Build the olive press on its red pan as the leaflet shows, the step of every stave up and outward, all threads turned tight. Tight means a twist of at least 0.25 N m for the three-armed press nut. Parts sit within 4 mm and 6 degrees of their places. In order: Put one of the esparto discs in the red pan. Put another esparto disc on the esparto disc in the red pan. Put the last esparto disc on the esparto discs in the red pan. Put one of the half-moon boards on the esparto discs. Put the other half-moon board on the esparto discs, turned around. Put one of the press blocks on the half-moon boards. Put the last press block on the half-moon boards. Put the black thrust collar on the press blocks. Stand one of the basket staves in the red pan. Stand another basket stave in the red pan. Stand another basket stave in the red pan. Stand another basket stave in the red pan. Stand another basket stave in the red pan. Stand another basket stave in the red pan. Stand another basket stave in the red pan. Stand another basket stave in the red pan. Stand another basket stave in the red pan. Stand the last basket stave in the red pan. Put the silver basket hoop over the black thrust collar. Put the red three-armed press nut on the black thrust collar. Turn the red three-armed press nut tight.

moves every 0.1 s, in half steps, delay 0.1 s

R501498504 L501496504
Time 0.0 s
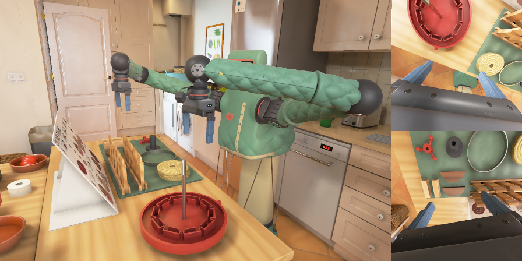C516 R414558539500600500561500421110e412523665 L502561439500600500439500579110e628524436

B501503500
B502510500
B504519500
B506528500
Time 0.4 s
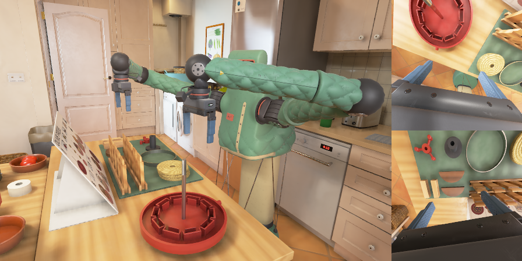C516 R415559536500600500561500421110e414523661 L504561436500600500439500579110e630524431

B508536499
B510544499
B510549500
B511554500
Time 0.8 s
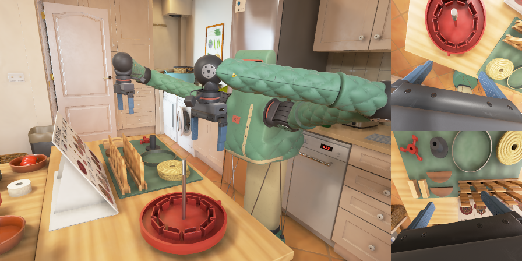C516 R424559519500600500561500421110e423523644 L512561418500600500439500579110e638524414

B512555500
B512555500
B512554500
B511551500
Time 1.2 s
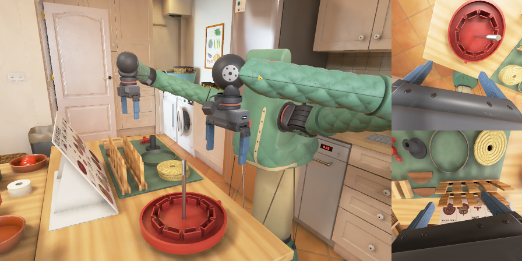C516 R435558496500600501561500421110e433523622 L523561396500600500439500579110e648524392

B510547500
B508540500
B507533500
B505523500
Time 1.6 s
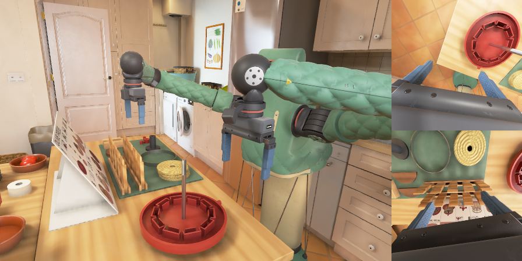C516 R443558480500600501561501421110e441523606 L531561379500600500439500579110e656523375

B503514500
hold
hold
hold
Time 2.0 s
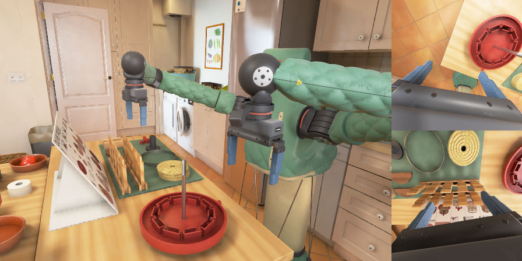C516 R444558477500600500561500421110e443523603 L532561376500600500439500579110e657523372

hold
hold
hold
hold
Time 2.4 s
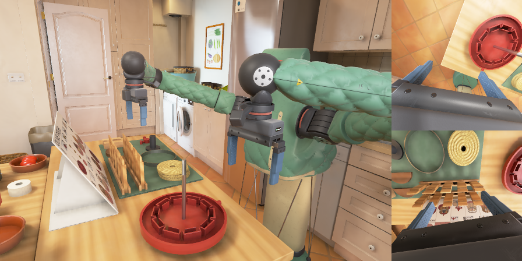C516 R444558476500600500561500421110e443523602 L532561376500600500439500579110e658524372

hold
hold
hold
R503504505500502500460 L498500509500502500462
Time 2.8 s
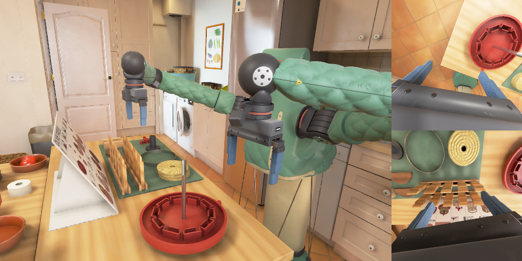C516 R444558477500600500561500421110e443523602 L532561376500600500439500579110e658524372

R509516510500504500460 L494504520500506500500
R515540521498508499460 L487512540500514500500
R521562530498512499460 L478522563500520502500
R528586541499516496460e491540531 L469530585500528502500e452498499
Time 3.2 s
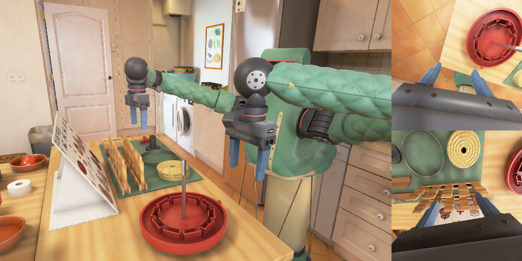C516 R447567480500600500556500417070e442528607 L529565384500600500447499585072e654524371

R536602547497520497460e493544539 L462538599500534502500
R539608550497522497460e492552545 L461540606500536502500
R540608548497522497466e493554541 L462542608500538502500
R534594541499520496500e495548530 L461542606500538502500
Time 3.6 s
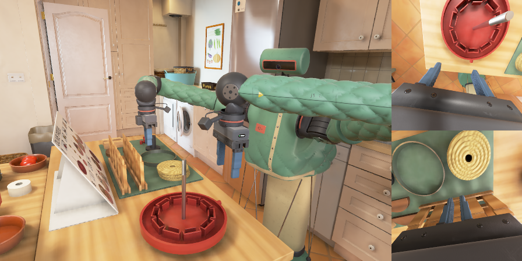C516 R455591491503600498542497409000e441537618 L520574406499600501472499596072e643523372

R529576534499516496500e497540521 L461544606500536502500
R520548522500510498500 L461542606500536502500
R511524514 L462542608500538502500
R507506504500502500500 L461542606501538504500e404514512
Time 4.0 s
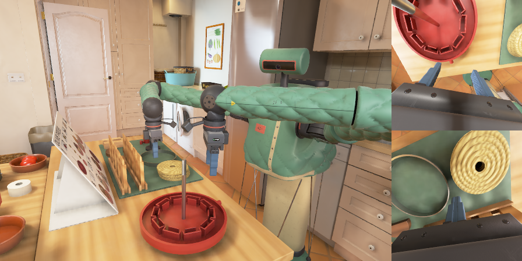C516 R459604496504600497535496406000e441543623 L511584430498600501500499600072e625524373

R502500501 L463542605500536502500e403510517
L463540605500536502500e402512521
L462542608501538504500e397518526
L461542606501538504500e398522528
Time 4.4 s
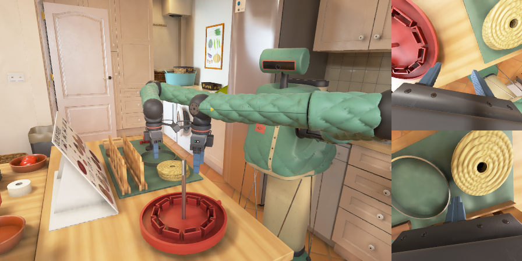C516 R459604496504600497534496406000e441543623 L502594453497600501528500596072e605525378

L464540601500536502500e401522532
R504496499 L470534583500530502500e415524531
L478526565500522502500e434520526
L488516544500516502500
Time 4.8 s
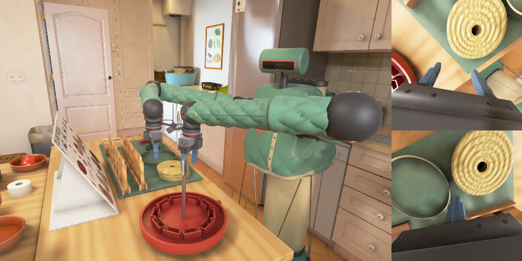C516 R459604496504600497534496406000e441543623 L494602472496600502550500587072e587528384

L495508524500508502500
L500502508
hold
hold
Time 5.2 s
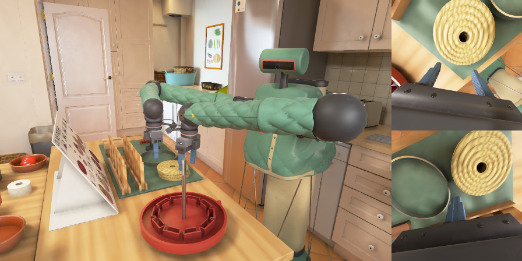C516 R459604496504600497534496406000e441543622 L493604475496600502553500585072e584529386

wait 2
R504496499 L504494501
R506494499
L504496499
hold
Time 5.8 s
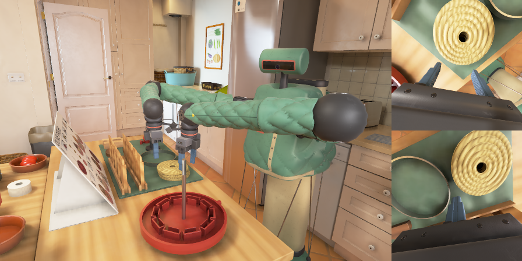C516 R459604496504600497534496406000e441543622 L494603475496600502553500585072e584528386

hold
hold
R502504500 L502504500500502500500
R503512497500500498500 L501512498
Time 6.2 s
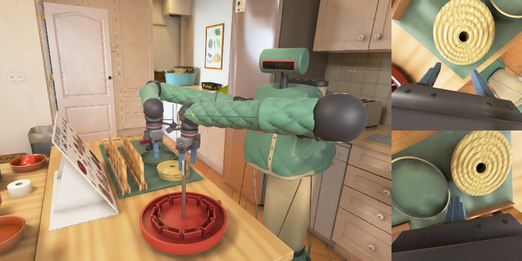C516 R459604496504600497534496406000e441543622 L494604475496600502553500585072e584529386

R505520497 L500520500
R507524496 L497524503
R511516495 L493516506
R515506492 L493506506
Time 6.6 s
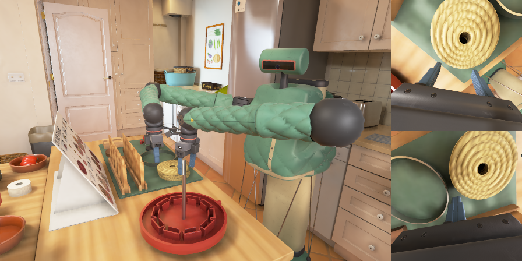C516 R460609495505600497534496406000e440545621 L492609476496600502553500585072e582532386

R513498493 L495498505500500502500
R509496496 L497496505
hold
hold
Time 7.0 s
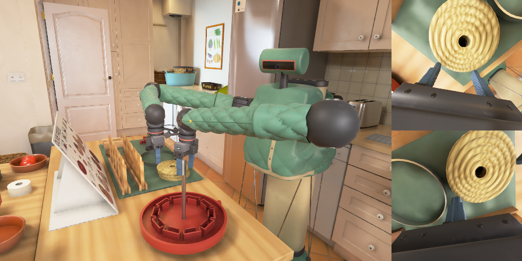C516 R461609494504600497534496406000e440545620 L491609476496600502554500584072e581532386

hold
R508488498 L499488502
R509476496 L498476500e499494502
R510454491 L499454494e508482500
R510432483e501474477 L501432485e516478498
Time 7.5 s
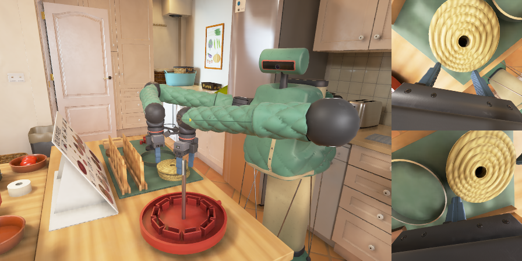C516 R461606494504600498534496406000e440543620 L491606476496600502554500584072e582529387

R515418459e500464455 L506416464e534478488
R520414436e497462429 L510414440e551482480
R524422410e498466404 L513420415e563488473
R526428393e500466387 L517428397e571496469
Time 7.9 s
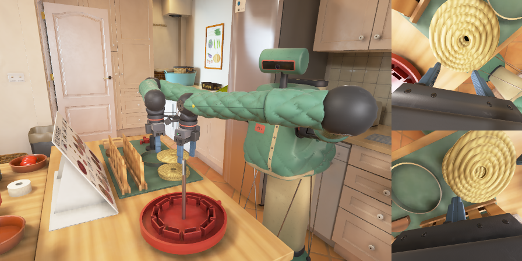C516 R463589484504600497534496406000e440534607 L493589466496600502554500584072e594523383

R528434384e504468378 L517432389e573500470
R528434384e510470376 L519434389e570502475
R529434386e516474379 L517434391e565504478
R528432384e524474375 L519430389e561506479
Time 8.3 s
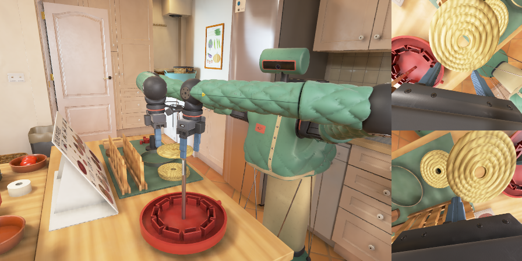C516 R468576460504600498534497406000e443525582 L498576441496600503554500584072e611521377

R529436386e528478376 L519434391e554504485
R528436384e534480377 L517436389e547502489
R527436387e541482377 L517436391e539504491
R525438389e545484378 L516438393e533504492
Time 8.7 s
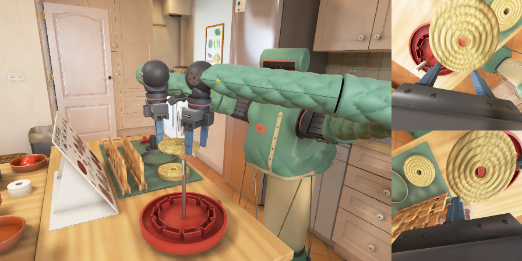C516 R472562434504600498534497406000e451518557 L502562416496600503554500584072e625521374

R524458402e543494393 L515456406e523508494
R521480417 L512476421e515516492
R517504441 L506502445e506520492
R511522467 L501520471e501520494
